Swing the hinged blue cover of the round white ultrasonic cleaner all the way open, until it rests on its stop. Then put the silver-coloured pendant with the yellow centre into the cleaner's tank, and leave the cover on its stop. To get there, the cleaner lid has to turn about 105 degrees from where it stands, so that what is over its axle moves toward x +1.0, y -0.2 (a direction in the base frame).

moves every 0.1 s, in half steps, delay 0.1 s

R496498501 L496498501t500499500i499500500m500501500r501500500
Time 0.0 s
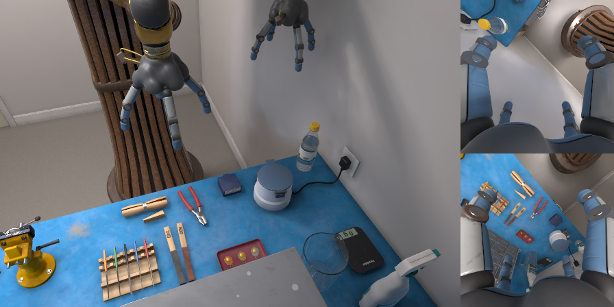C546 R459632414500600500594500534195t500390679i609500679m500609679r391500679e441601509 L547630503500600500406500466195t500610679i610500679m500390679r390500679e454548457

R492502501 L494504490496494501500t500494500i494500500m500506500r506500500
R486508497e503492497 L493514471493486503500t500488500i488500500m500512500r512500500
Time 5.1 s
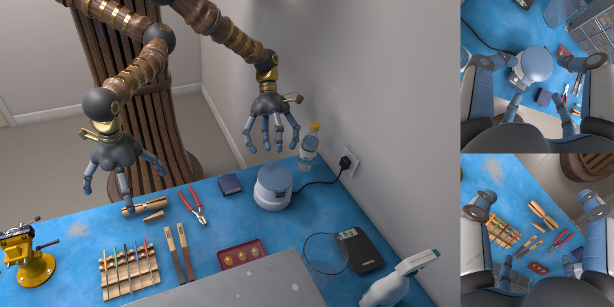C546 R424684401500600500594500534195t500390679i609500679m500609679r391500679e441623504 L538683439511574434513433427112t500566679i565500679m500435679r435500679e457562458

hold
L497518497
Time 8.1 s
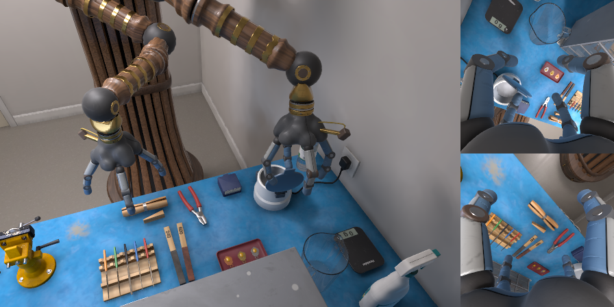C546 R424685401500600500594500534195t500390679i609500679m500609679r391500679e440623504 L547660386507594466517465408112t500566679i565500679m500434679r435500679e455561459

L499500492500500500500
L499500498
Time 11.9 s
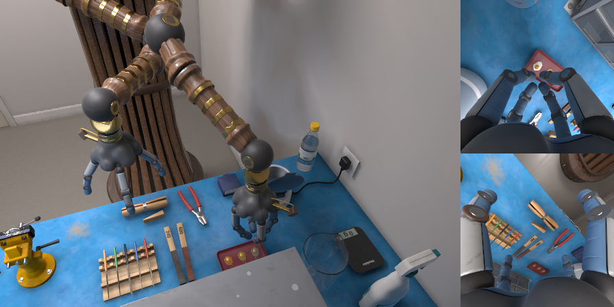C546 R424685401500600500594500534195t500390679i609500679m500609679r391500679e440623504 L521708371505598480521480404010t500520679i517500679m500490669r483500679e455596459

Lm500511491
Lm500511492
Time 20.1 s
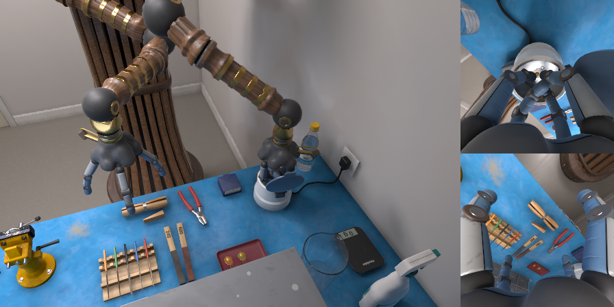C546 R424685401500600500594500534195t500390679i609500679m500609679r391500679e441623504 L540705422500600500559500419000t500521679i516500679m500517650r483500678e456582457

L496472501t500506500i510500500m500461526r490500501
L497446503t500512499i515500500m500454525r485500500
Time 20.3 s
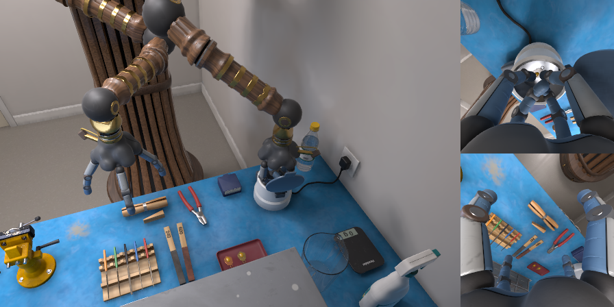C546 R424685401500600500594500534195t500390679i609500679m500609679r391500679e440623504 L540704422500600500559500419000t500521679i518500679m500507661r481500678e456581457

L495424509t500516501i518500501m500465512r482500501e487456501
L493412516t500514500i515500500m500476505r485500500e488442503
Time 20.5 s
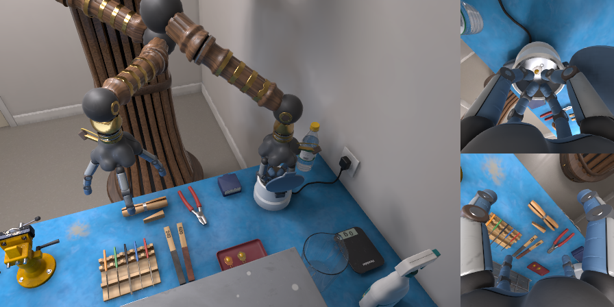C546 R424685401500600500594500534195t500390679i609500679m500609679r391500679e440622504 L540697422500600500559500419031t500529679i527500678m500478676r473500678e453575457

L490412534i510500500e484440504
L487420555500500500500e473444507
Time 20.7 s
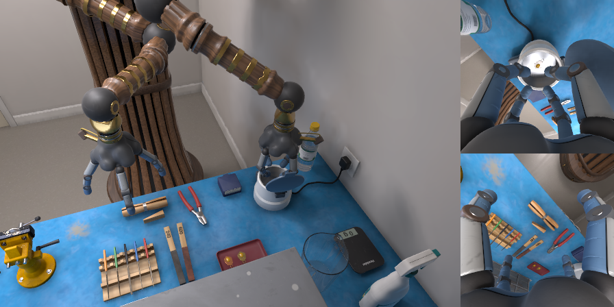C546 R424685401500600500594500534195t500390679i609500679m500609679r391500679e441623504 L539687424500600499559499419054t500538679i536500679m500464678r463500679e451567458

L486426563e475444508
L484440569e480454508
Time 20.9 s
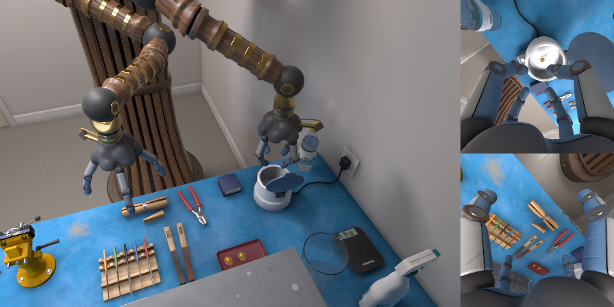C546 R424685401500600500594500534195t500390679i609500679m500609679r391500679e441623504 L538679431501600499559499419060t500540679i539500679m500461679r461500679e447560459

L488454556e488468507
L490468539
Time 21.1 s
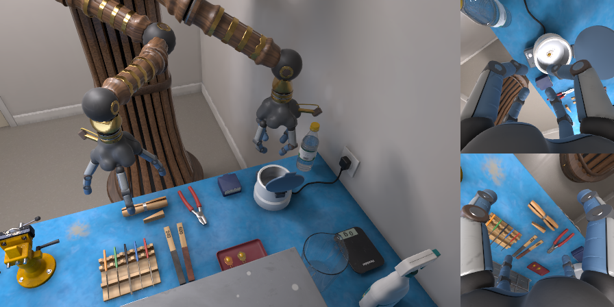C546 R424685401500600500594500534195t500390679i609500679m500609679r391500679e440623504 L537673438501600499559499419060t500540679i539500679m500460679r460500679e445555460

L494484522
hold
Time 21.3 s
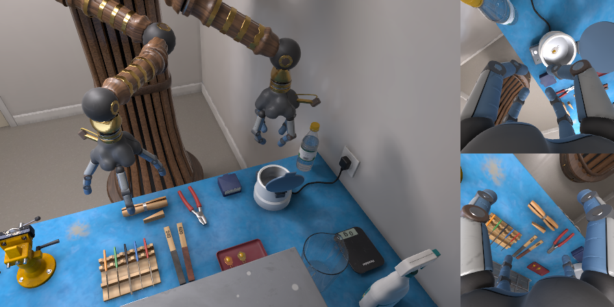C546 R424685401500600500594500534195t500390679i609500679m500609679r391500679e440623504 L536670441500600499559499419060t500540679i540500679m500460679r460500679e444553461

L498498501
hold
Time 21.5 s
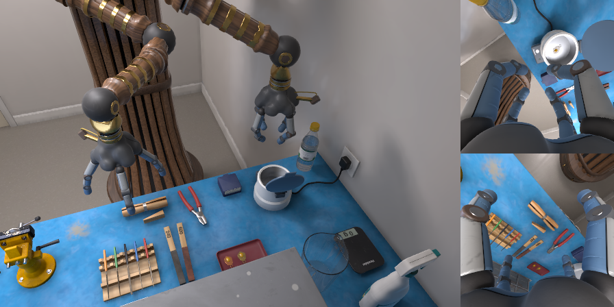C546 R424685401500600500594500534195t500390679i609500679m500609679r391500679e440623504 L536670442500600499559499419060t500540679i540500679m500460679r460500679e444553461

hold
hold
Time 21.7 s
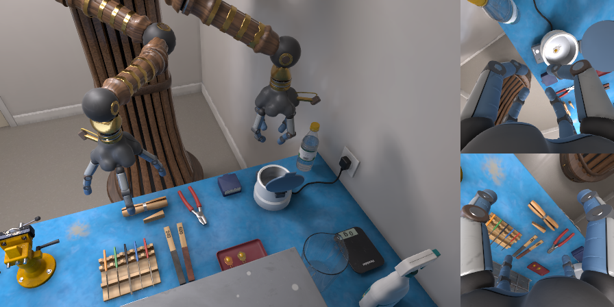C546 R424685401500600500594500534195t500390679i609500679m500609679r391500679e440623504 L536670442500600500559500419060t500540679i540500679m500460679r460500679e444553461

hold
hold
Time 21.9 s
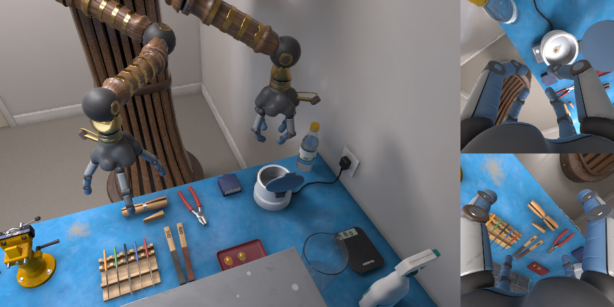C546 R424685401500600500594500534195t500390679i609500679m500609679r391500679e441623504 L536670442500600500559500419060t500540679i540500679m500460679r460500679e444553461

hold
hold
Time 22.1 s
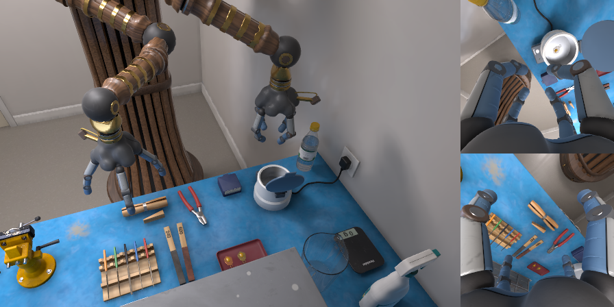C546 R424685401500600500594500534195t500390679i609500679m500609679r391500679e440623504 L536670442500600500559500419060t500540679i540500679m500460679r460500679e444553461

hold
hold
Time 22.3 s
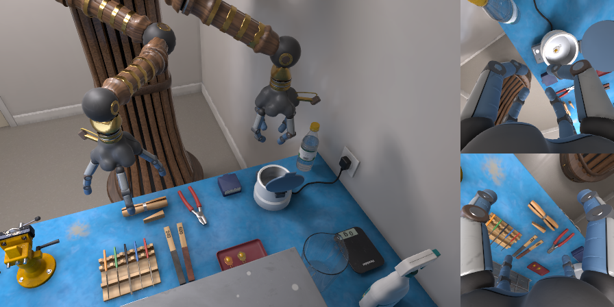C546 R424685401500600500594500534195t500390679i609500679m500609679r391500679e440623504 L536670442500600500559500419060t500540679i540500679m500460679r460500679e444553460

done
